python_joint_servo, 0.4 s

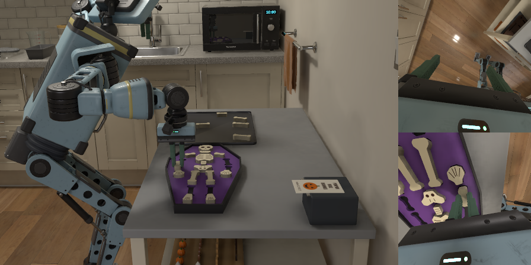R joints 129 121 -98 119 -95 89 108, 239 -592 40, -1 0 -100, -95 33 1, 13. L joints 36 119 19 106 125 -102 24, 377 440 321, 0 0 -100, 0 -100 0, 110. Torso joints 325. Base. Camera -89 -1840 555, 29 91 -31, 95 -31 -3
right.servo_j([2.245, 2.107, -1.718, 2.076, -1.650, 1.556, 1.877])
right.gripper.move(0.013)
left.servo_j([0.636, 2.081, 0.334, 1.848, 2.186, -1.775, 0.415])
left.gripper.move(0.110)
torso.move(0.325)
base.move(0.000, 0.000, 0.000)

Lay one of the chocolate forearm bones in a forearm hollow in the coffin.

right.servo_j([2.238, 2.105, -1.741, 2.073, -1.661, 1.527, 1.877])
right.gripper.move(0.009)
